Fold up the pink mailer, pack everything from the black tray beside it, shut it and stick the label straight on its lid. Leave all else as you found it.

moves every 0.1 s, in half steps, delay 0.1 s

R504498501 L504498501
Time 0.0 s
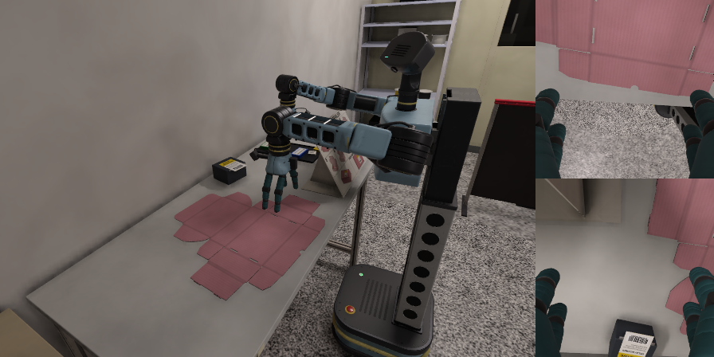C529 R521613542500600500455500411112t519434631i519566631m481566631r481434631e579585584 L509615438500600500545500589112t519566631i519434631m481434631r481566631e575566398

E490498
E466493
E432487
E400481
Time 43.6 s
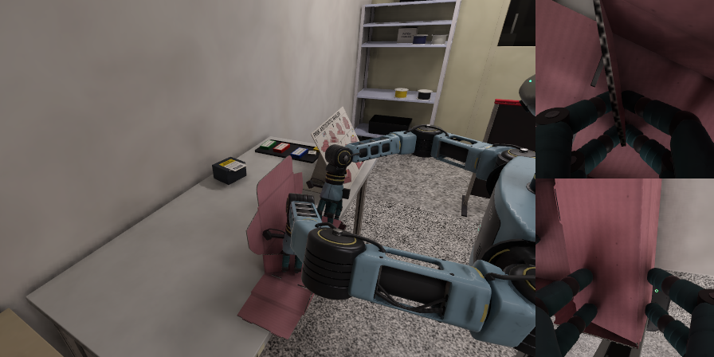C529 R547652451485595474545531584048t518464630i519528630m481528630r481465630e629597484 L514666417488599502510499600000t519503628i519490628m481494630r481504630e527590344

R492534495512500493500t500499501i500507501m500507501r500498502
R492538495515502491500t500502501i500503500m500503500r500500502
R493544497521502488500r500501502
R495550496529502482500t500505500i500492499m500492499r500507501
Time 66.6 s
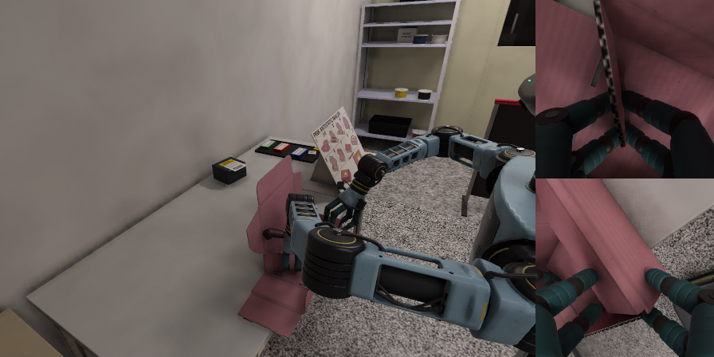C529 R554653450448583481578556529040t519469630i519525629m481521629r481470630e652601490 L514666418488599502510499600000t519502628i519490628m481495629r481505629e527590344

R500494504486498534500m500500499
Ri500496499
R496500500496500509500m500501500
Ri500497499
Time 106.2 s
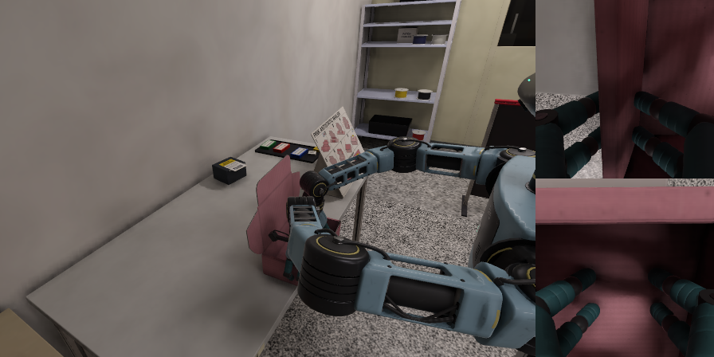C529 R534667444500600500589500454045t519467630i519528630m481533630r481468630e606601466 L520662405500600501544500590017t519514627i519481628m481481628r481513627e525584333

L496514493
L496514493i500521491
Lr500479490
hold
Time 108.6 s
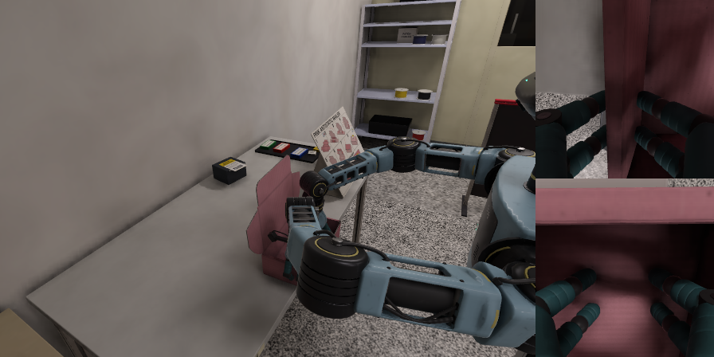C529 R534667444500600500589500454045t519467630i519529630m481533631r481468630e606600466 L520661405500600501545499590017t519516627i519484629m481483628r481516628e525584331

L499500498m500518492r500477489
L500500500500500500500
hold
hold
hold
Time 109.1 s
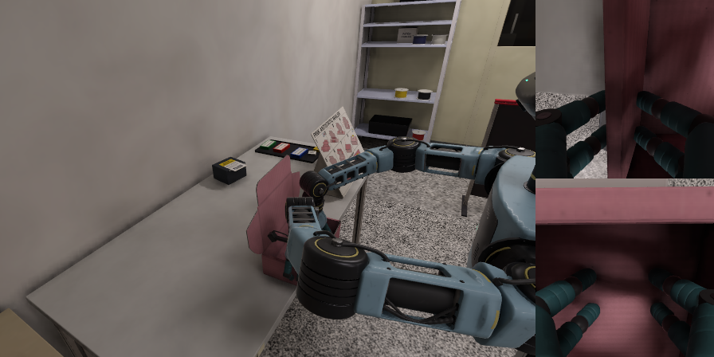C529 R534667444500600500589500454045t519467630i519529630m481533631r481468630e606600466 L520661405500600501544499590016t519516627i519484629m481483629r481515628e525584331

hold
L499500498498502501500
L498498497
L499498498
L499498498498502501500
L500498500
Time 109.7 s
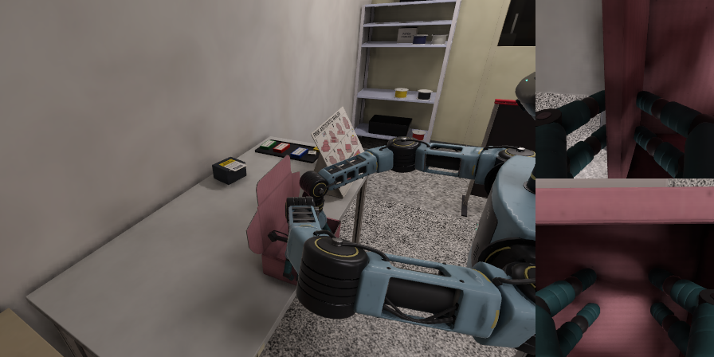C529 R534667444500600500589500454045t519467630i519529630m481533631r481468630e606600466 L520661405500600501545499589016t519516627i519484629m481483629r481515628e525584331

Li500518492
L499498503t500492497i500517492r500478490
Lt500495498i500514494m500513494r500483492
L500498504t500499500i500508497m500507497r500489496
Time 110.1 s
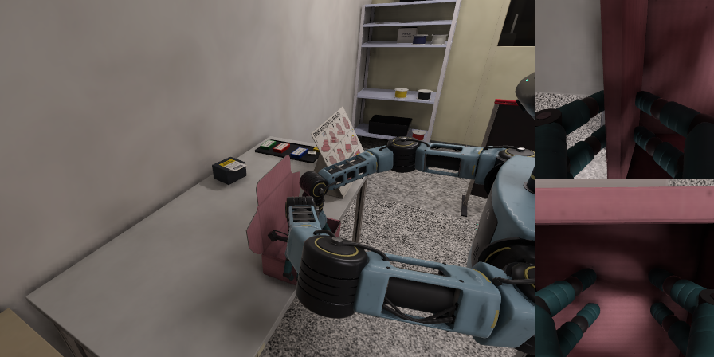C529 R534667444500600500589500454045t519467630i519529630m481533631r481468630e606600466 L520661405500600501545500589015t519515627i519483629m481483629r481514628e525584332

Lt500501501i500504499m500503499r500494498
Lt500501500i500501499m500501499r500498499
L500500504i500499500m500499500r500502500
L500500504t500503500i500498500m500498500r500504500
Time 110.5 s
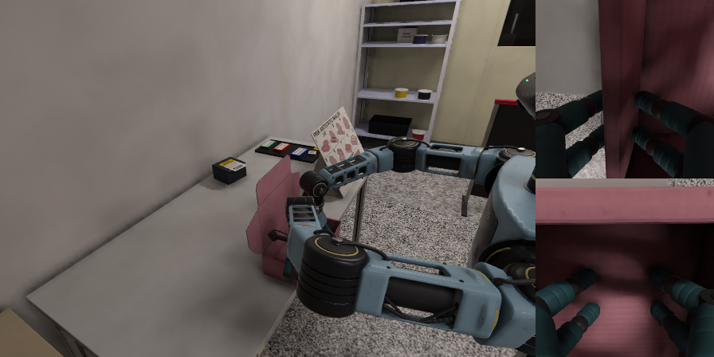C529 R534667444500600500589500454045t519467630i519529630m481533631r481468630e606600466 L520661405500600501545500589019t519516627i519481629m481481629r481515628e525584332

L500500504t500504500i500498500m500498500r500504500
hold
L502502503
L503502505i500500499
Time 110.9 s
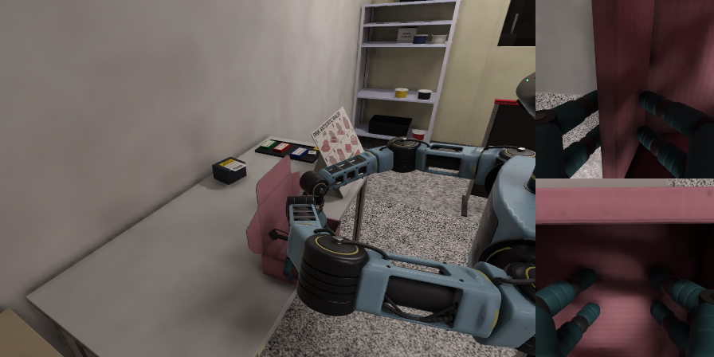C529 R534667444500600500589500454045t519467630i519529630m481533631r481468630e606600466 L520661406500600501545500589026t519520627i519478630m481477629r481519628e525584332

L503502510
L506502513i500501499m500501499
L506502513i500502499
Li500504499m500503499
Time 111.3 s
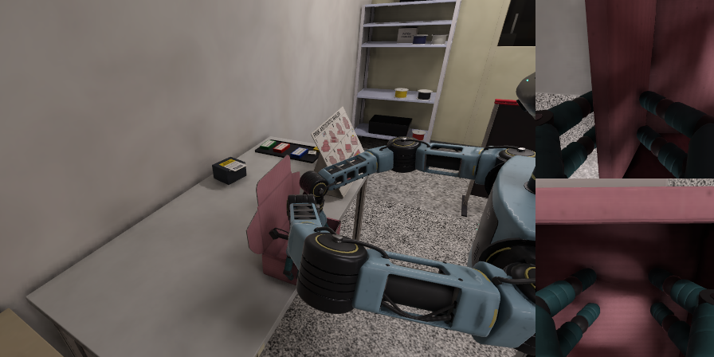C529 R534667444500600500589500454045t519467630i519529630m481533631r481468630e606600466 L521661407500600500545500589029t519520627i519475630m481474629r481520628e525584334

Li500506499m500505499
Lm500507498
L503502505i500508498m500508498
Li500509498m500509498
Lt500501501i500504500m500504500r500503502
Lt500503503m500504501r500501502
Lt500497501i500513498m500512498r500492499
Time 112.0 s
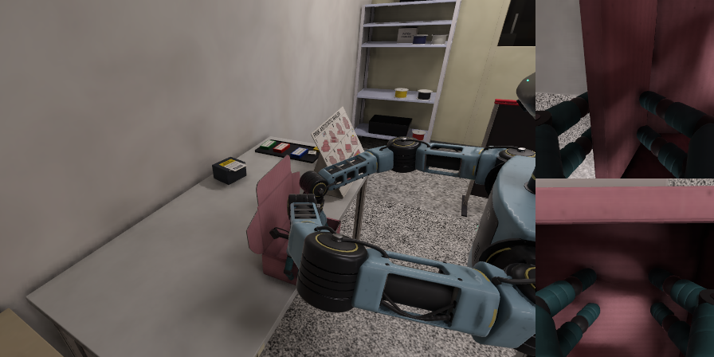C529 R534667444500600500589500454045t519467630i519529630m481533631r481468630e606600466 L521661407500600500545500589030t519520627i519473630m481473629r481520628e525584334

L500502504t500490498i500522494m500522494r500481494
Lt500489496i500523493m500523493
Lt500490496i500526490m500526491r500481492
L504502507t500497499i500520493m500519493r500491496
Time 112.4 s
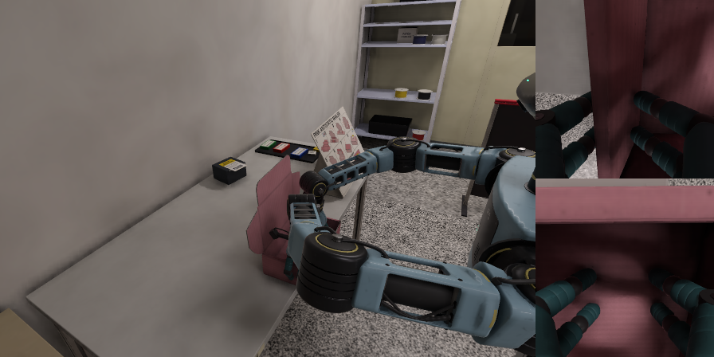C529 R534667444500600500589500454045t519467630i519529630m481533630r481468630e606600466 L521661406500600500545500589020t519513627i519477630m481477630r481511627e525584334

L504504507m500519494
L503504505i500521493m500520493r500490496
Lt500494498i500526489m500526489r500484492
L502506503t500493497i500527488m500527488r500482491
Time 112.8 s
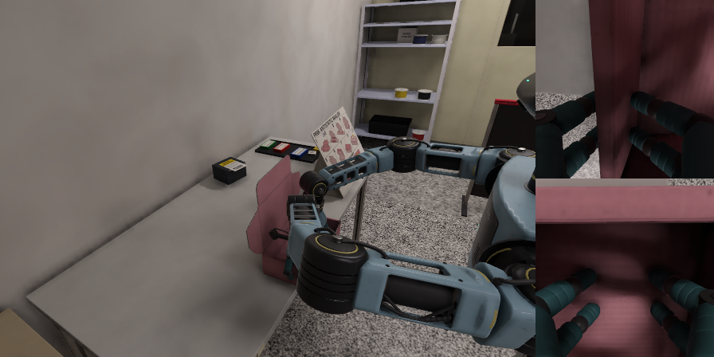C529 R534667444500600500589500454045t519467630i519529630m481533630r481468630e606600466 L521661406499600500545500589018t519512627i519478630m481478630r481511627e525584334

L501508502r500482490
L501508502
L500508500
Lm500525489
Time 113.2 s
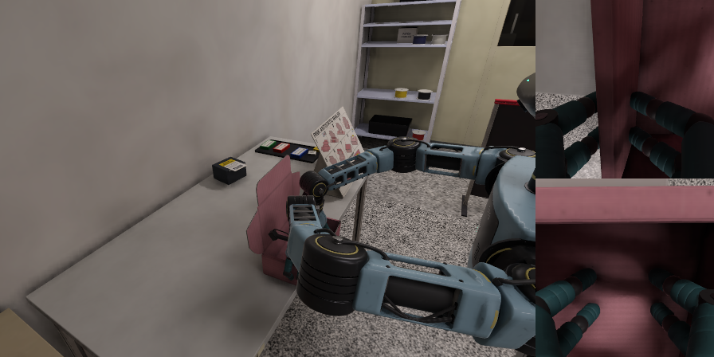C529 R534667444500600500589500454045t519467630i519529630m481533630r481468630e606601466 L520661406500600500545500589015t519511626i519480629m481479629r481510626e525584333

L500506500i500525489
L499506498m500524490
hold
Li500523490
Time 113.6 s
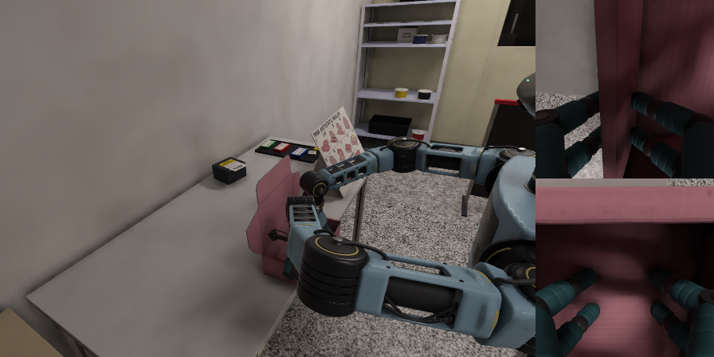C529 R534667444500600500589500454045t519467630i519529630m481533631r481468630e606601466 L520661405500600501545500589014t519511626i519481629m481481629r481511626e525584333

Lm500522490r500481490
Lt500493497
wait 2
L499506498509500495500
L498504497517500490500
L497504495527502486500
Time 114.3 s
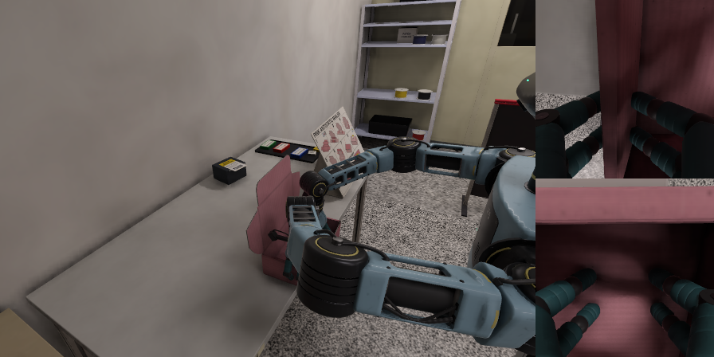C529 R534667444500600500589500454045t519467630i519529630m481533631r481468630e606600466 L520661405500600501545499589014t519511626i519481629m481481629r481511626e525584332

L498502497528502485500
L498502497530502484500i500520491m500519492
L499500498530500484500t500493497i500518492
L499500498530500484500m500516493
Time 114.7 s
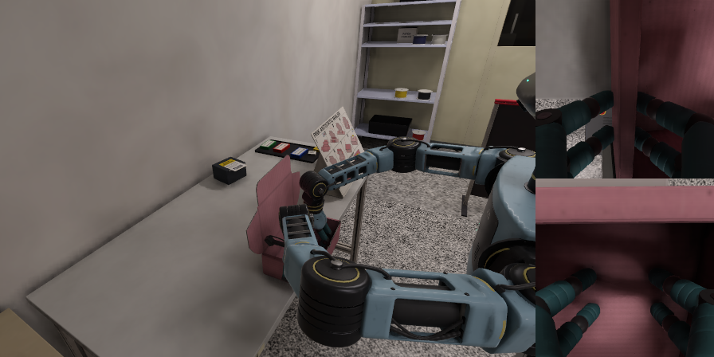C529 R534667444500600500589500454045t519467630i519529630m481533631r481468630e606600466 L520661404508598516545482588009t519511626i519485628m481485627r481510626e524587322

L500498500528500485500t500497499i500518492m500517492r500486493
L499498503522502489500t500496499r500486492
Li500517492r500485491
Lt500494497i500516492m500515493r500484490
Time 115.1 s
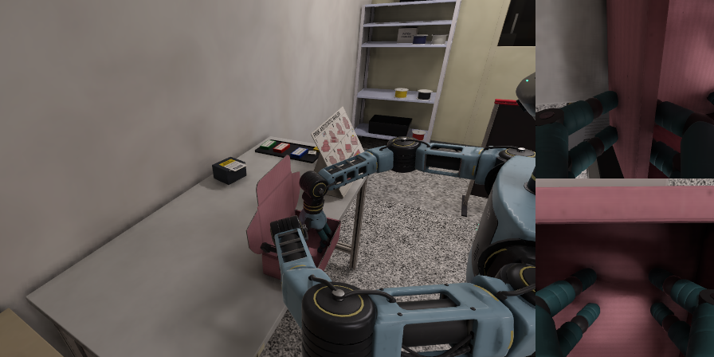C529 R534667444500600500589500454045t519467630i519529630m481533631r481468630e606600466 L519661404516594531542465584006t519510626i519488627m481487627r481509627e524591314

Lr500483490
L503498505502500499500i500515493
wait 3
L503498505489502505500
L503498505477502512500m500515494
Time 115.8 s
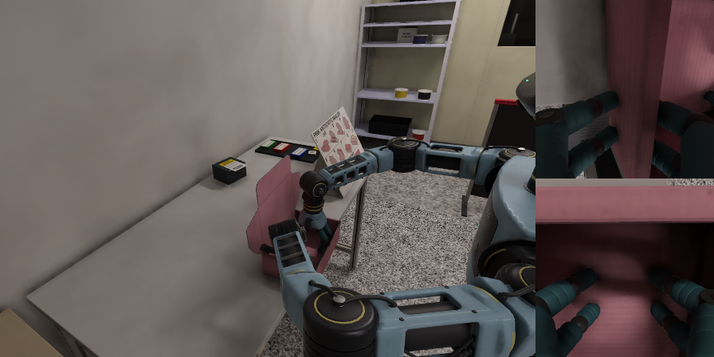C529 R534667444500600500589500454045t519467630i519529630m481533631r481468630e606600466 L519661404516593533542463583006t519510626i519488627m481487627r481509627e524591313

L504498507466500518500
L503498505463500520500e500464570
L501500506461500521500
L500500504462500518500m500515493
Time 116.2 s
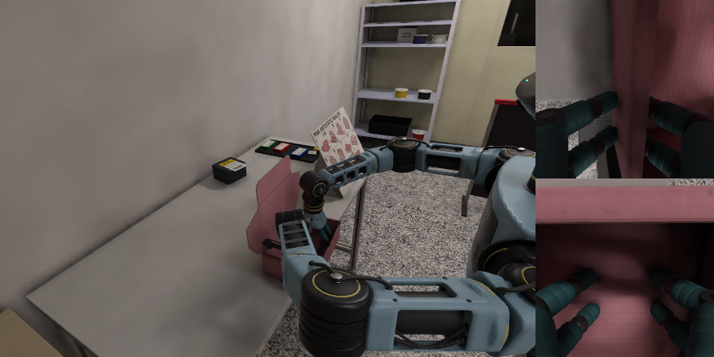C529 R534667444500600500589500454045t519467630i519529630m481533631r481468630e606600466 L519661404509598518544480587005t519509626i519488627m481488627r481508626e524588321

L499506503473500514500
L501510502t500497499i500512495m500511495r500488493
L500510500t500499499i500504498m500504498r500496498
Lt500501500i500499500m500499500r500501500
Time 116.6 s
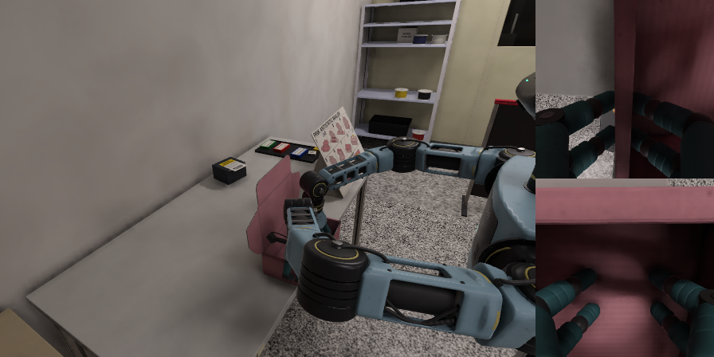C529 R534667444500600500589500454045t519467630i519529630m481533631r481468630e606600466 L519662404501600501545499589005t519509625i519488627m481487627r481508626e524584331

Lt500503501i500497500m500497500r500503501
hold
hold
L497500502501500506500
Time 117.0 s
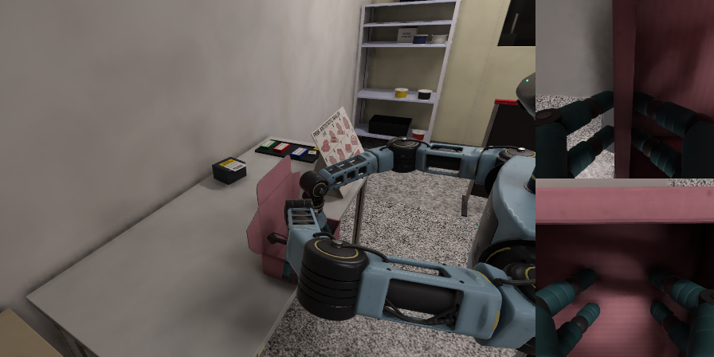C529 R534667444500600500589500454045t519467630i519529630m481533631r481468630e606601466 L519663404500600500545500589010t519511626i519485627m481485628r481511626e524585331

L482498509513500529500
L462494518528500558500
L442494528539500577500
L433494536544500583500
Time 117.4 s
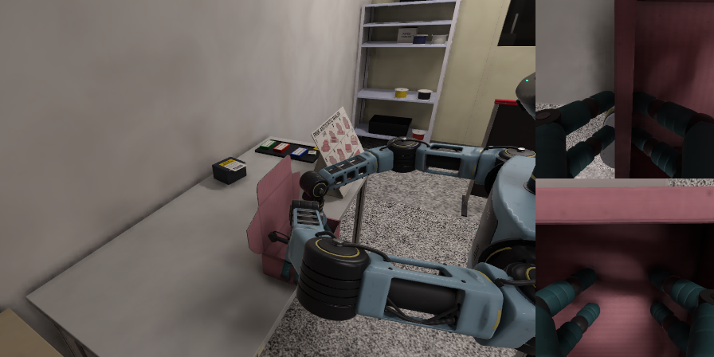C529 R534667444500600500589500454045t519467630i519529630m481533631r481468630e606600466 L516663405486599506545501589011t519512626i519485627m481484628r481512627e525583330

L443500532540502574500t500500499
L459506525533502562500
L478516513523502542500
L490524506515500528500
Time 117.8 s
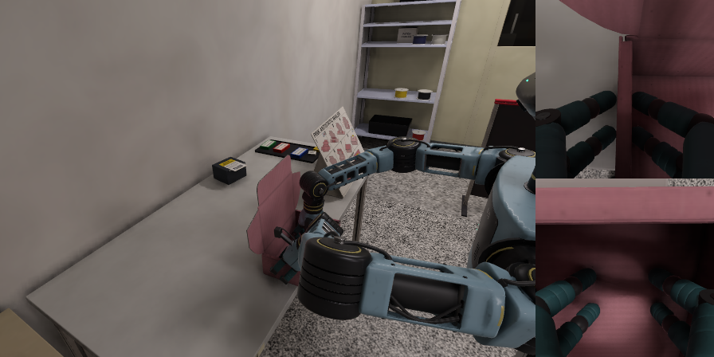C529 R534667444500600500589500454045t519467630i519529630m481533631r481468630e606601466 L506662410447580527545500589011t519512626i519485627m481484628r481512627e525582329

L498522504509500515500
Lt500499500
L497520499t500502502i500498501m500498501r500504501
Lt500506504i500495502m500496502r500507503
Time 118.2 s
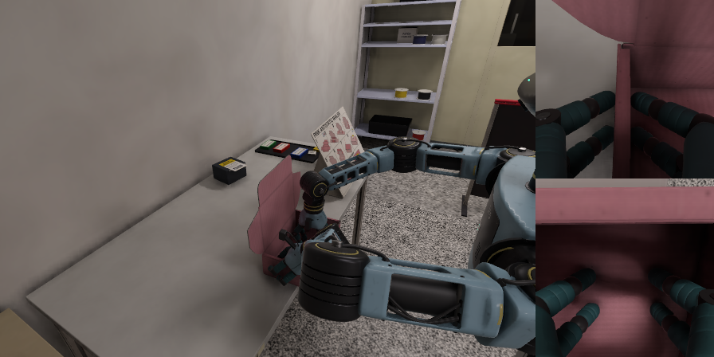C529 R534667444500600500589500454045t519467630i519528630m481532631r481467630e606601466 L505663412439573532545499589011t519512625i519485627m481484628r481511627e524585330

Lt500508505i500494503m500494503r500509504
Lt500507503r500508503
Lt500505502i500496502m500496502
hold
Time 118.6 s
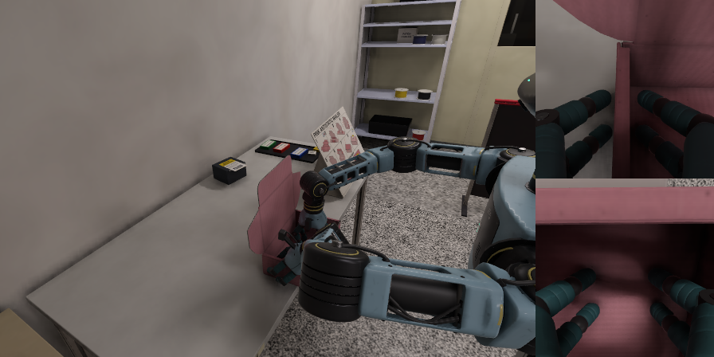C529 R534667444500600500589500454045t519467630i519528630m481532631r481467630e606601466 L505663412440573531546499589022t519519630i519480630m481480630r481518630e524584330

L504498495498500501500t500505501i500495501m500496501r500505501
L515464491491500485500t500504500
L529434487480500468500t500505500i500495500m500495500r500505500
L537414484474500453500
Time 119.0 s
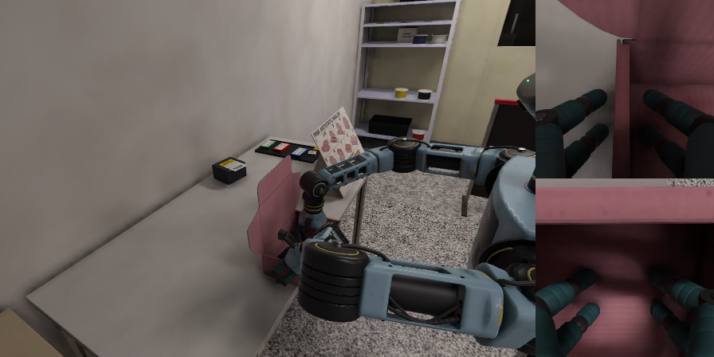C529 R534667444500600500589500454045t519467630i519529630m481533631r481468630e606601466 L506662411443576529546500589033t519525631i519476631m481476631r481524631e524583329

L541418482468500440500t500504500i500495500m500495500r500505500
L541426482467500434500
L527440474481490430500t500503500m500497500
L504460460502472431500
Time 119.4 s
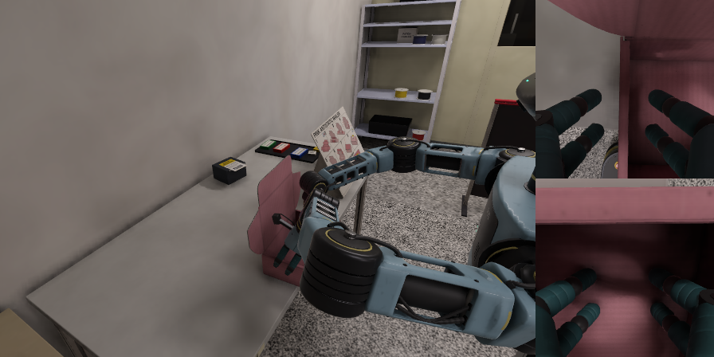C529 R534667444500600500589500454045t519467630i519529630m481533631r481468630e606601466 L512649407468594515545501589042t519529631i519471631m481471631r481529631e526576326

L481478446521452431500i500499500m500498500r500502500
L469490441531440432500i500499500
L467496445534436433500t500501500i500499500
L470496455535434434500i500499500e510544412
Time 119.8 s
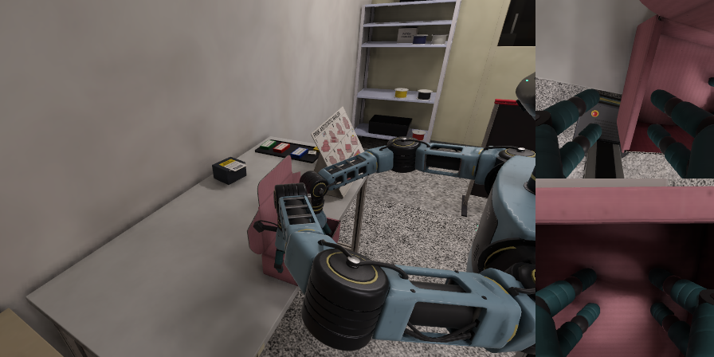C529 R534667444500600500589500454045t519467630i519529630m481533631r481468630e606600466 L512644400503598519522481596045t519531631i519470631m481469631r481531631e525580315

L473498463535434434500t500501500i500498500m500499500r500501500e516540418
L474498469536434436500
L477500474536434436500t500501500m500499500r500501500
L480500479534434437500m500499500
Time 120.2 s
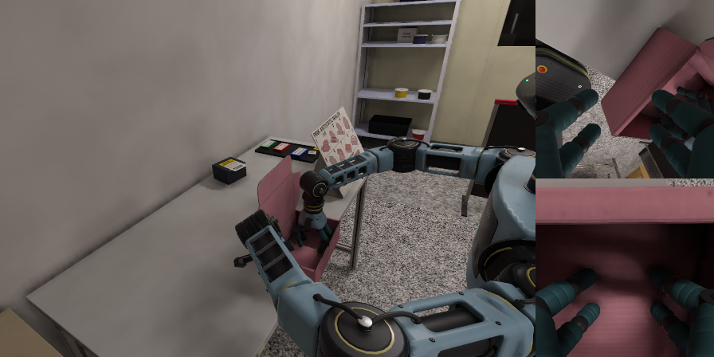C529 R534667444500600500589500454045t519467630i519529630m481533631r481468630e606600466 L508643393526585545474462589047t519532631i519468631m481469631r481532631e527587301

L482500485533436435500t500501500i500499500m500498500r500501500
L485502490535436434500m500499500r500501500
L485502495536436436500t500501500i500499500m500499500r500502500
L487504498536434436500t500501500i500499500m500499500r500501500
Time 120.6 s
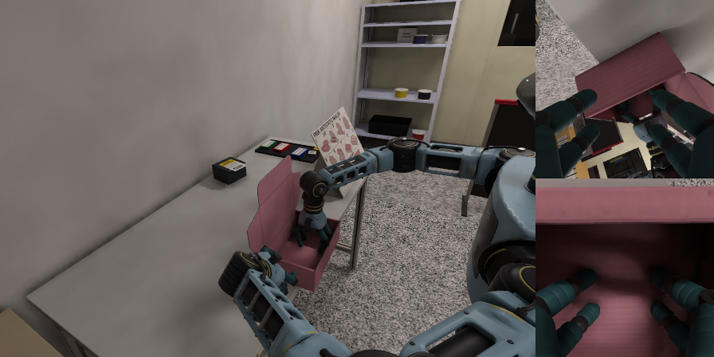C529 R534667444500600500589500454045t519467630i519529630m481533631r481468630e606600466 L505642391532562572430465562049t519532631i519468631m481467631r481532631e531594291

L485504502534434437500t500501500i500499500r500501500
L486506504534434437500t500501500i500499500m500499500r500501500
L465504523529446447500
L430504554518466468500
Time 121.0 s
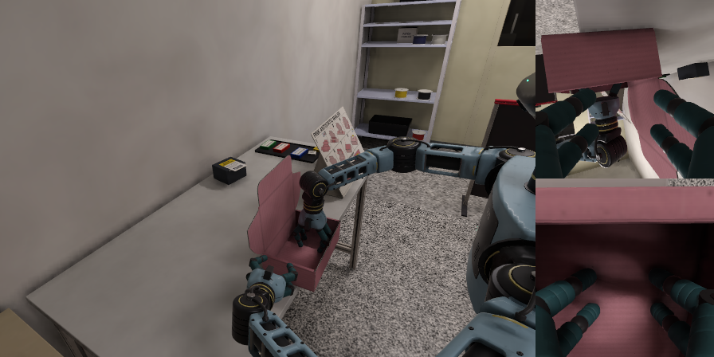C529 R534667444500600500589500454045t519467630i519529630m481533631r481468630e606601466 L503642391518535592404487524051t519533631i519467631m481467631r481533631e536599283

L432502581e453514577
L472502589
L528500570
L567498537
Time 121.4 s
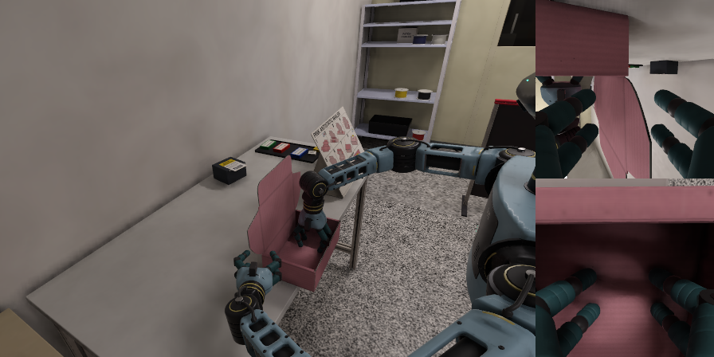C529 R534667444500600500589500454045t519468630i519529630m481533631r481468630e606600466 L493642401509526596400500509051t519534631i519466631m481466631r481534631e532602291

L585498514
L593500507500500500500
L586500525r500497500
L570498554r500494500
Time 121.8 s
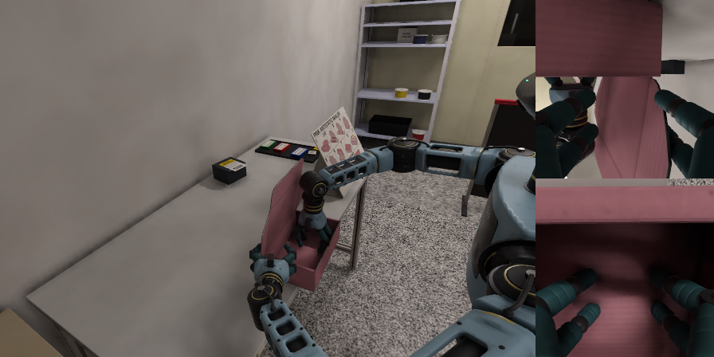C529 R534667444500600500589500454045t519468630i519529630m481533631r481468630e606600466 L503642406508526596400500508051t519534631i519466631m481466631r481538631e533602289

L545498578t500498500i500504500m500504500r500493500
L514500589t500495500i500509499m500509499r500489500
L492500584t500494499i500510498m500510498r500486499
L476498561t500501500i500496500m500497500r500496500
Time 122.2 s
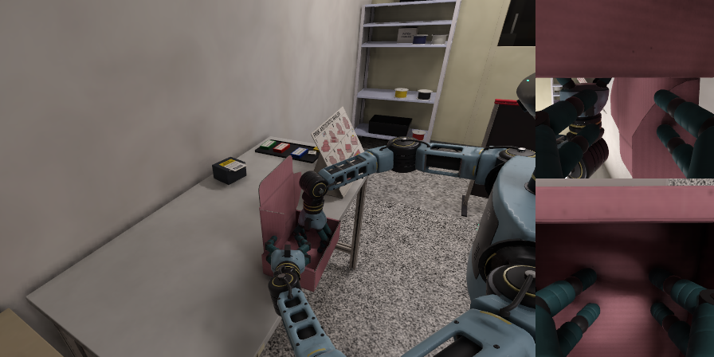C529 R534667444500600500589500454045t519468630i519529630m481533631r481468630e606601466 L513642415507526596400500508047t519533631i519469631m481469631r481537631e531603294

L470496539i500493501
L467496527m500492501r500505501
L470496520r500505501
Lt500502500m500498500r500505501
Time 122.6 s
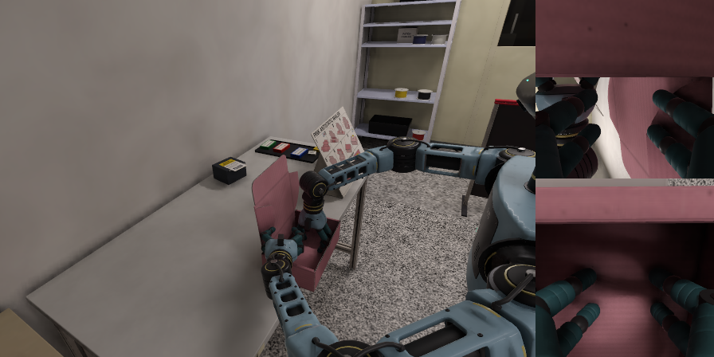C529 R534667444500600500589500454045t519467630i519529630m481533631r481468630e606600466 L509642424509526596400500509048t519532631i519467631m481468631r481531631e527604302

Lt500504501
Lt500506501r500504500
L519502486t499507501r500504500
L561506454t499508501r500504500
